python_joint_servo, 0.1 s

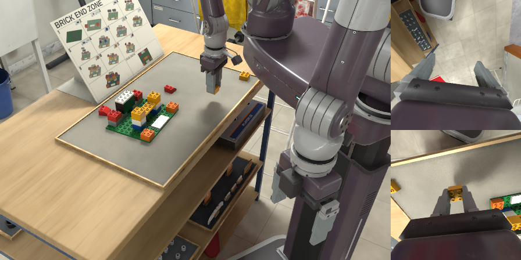R joints 87 60 17 128 2 -24 -28, 70 -408 71, -1 0 -100, 86 50 -1, 30. L joints 17 7 32 122 0 18 -17, 315 265 259, 0 0 -100, 0 100 0, 94. Torso joints 907. Base. Camera 713 592 832, -39 -68 -62, -87 49 1
right.servo_j([1.510, 1.040, 0.294, 2.231, 0.033, -0.421, -0.496])
right.gripper.move(0.030)
left.servo_j([0.290, 0.130, 0.567, 2.123, -0.002, 0.322, -0.288])
left.gripper.move(0.094)
torso.move(0.907)
base.move(0.000, 0.000, 0.000)

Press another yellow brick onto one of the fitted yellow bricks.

right.servo_j([1.300, 0.960, 0.256, 2.245, 0.010, -0.312, -0.285])
right.gripper.move(0.021)
left.servo_j([0.292, 0.129, 0.567, 2.124, 0.001, 0.322, -0.293])
